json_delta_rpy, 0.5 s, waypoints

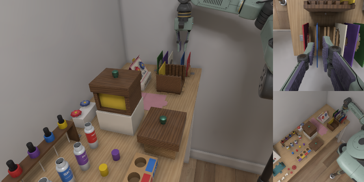R 567 -404 155, 1 7 -100, 100 -1 1, 16. Base. Camera 426 545 497, 35 -77 -53, -93 -36 -9

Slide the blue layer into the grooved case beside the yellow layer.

{"arm": {"position": {"x": -2.7, "y": -6.0, "z": -16.1}, "rotation": {"roll": -0.2, "pitch": 0.1, "yaw": 0.1}}, "base": {"forward": 0.0, "left": 0.1, "turn_left": 0.0}}
